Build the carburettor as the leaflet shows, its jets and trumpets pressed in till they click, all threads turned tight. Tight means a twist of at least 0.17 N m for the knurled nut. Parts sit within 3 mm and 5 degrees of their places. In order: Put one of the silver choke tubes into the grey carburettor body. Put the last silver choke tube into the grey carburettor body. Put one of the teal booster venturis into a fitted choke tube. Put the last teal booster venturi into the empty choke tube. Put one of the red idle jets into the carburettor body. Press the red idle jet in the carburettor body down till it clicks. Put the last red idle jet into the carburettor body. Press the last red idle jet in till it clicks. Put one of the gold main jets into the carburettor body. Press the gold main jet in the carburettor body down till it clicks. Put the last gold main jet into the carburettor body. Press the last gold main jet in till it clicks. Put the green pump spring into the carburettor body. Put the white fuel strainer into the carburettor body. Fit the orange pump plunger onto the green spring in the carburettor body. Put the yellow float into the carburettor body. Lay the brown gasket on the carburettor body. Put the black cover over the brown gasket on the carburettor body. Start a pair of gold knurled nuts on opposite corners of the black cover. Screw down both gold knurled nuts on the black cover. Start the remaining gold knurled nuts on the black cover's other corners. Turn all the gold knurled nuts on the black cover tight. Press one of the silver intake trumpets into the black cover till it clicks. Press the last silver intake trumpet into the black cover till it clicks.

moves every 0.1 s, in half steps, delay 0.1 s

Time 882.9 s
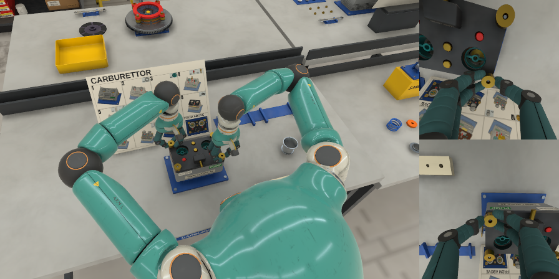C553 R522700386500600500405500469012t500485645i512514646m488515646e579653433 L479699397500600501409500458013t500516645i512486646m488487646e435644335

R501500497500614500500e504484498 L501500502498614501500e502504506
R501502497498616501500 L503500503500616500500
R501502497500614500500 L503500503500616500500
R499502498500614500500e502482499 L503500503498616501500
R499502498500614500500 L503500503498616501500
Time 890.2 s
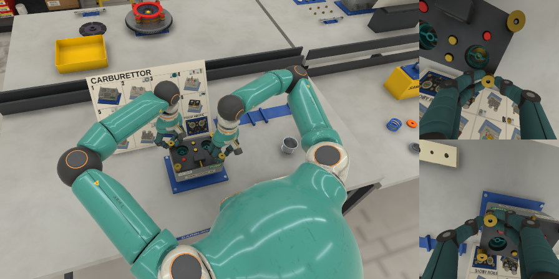C553 R522700387500600500414500449015t500483645i512516646m488515646e578655433 L479699397500600501420500440013t500516645i512485646m488486647e436642335

R502502499498592501500e506486500 L501500502498592501500
R501502497500608500500 L501500502498608501500
R501500497500610500500t500511496i500491497m500492497 L501500502499610498500
R501500497500610500500i500490497 L501500502499610498500
R499502498500608500500t500512495m500491497e502484499 L501500502500610500500e502502504
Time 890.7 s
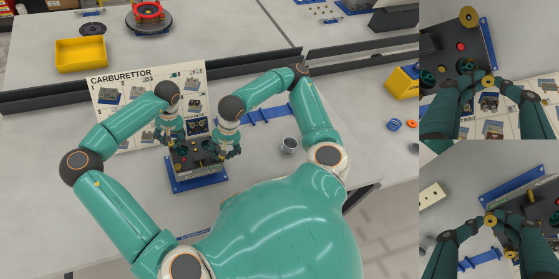C553 R522700386500600500403500523014t500484645i512515646m488515646e579652433 L479699397500600500401500511013t500516645i512486646m488487647e436644336

R499500498501608502500i500489496 L502500504500610500500
R499500498501610502500t500513495i500489496m500490497 L503500503500610500500
R497502499500610500500i500488496 L503500501500610500500
R497500499500610500500t500514494m500489496 L503500501500610500500
R497500499501610502500e502484499 L503500501498610501500
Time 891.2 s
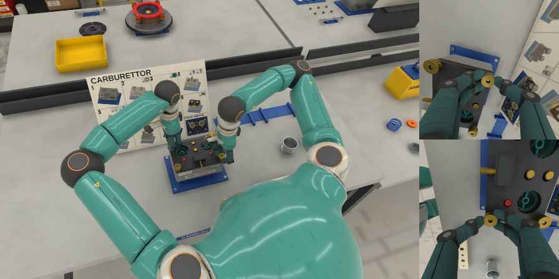C553 R522701386500600500470500595013t500484645i512515646m488514646e579649433 L479699398500600500460499592013t500516645i512486646m488487647e436646336

R498502501501610502500 L503500501498610501500
R498500501500610500500 L503500501500610500500
R496500502498610501500e501484497 L504500500500610500500
R499502503501608502500 L502500499500610500500
R499500503501608502500 L502500499499612498500
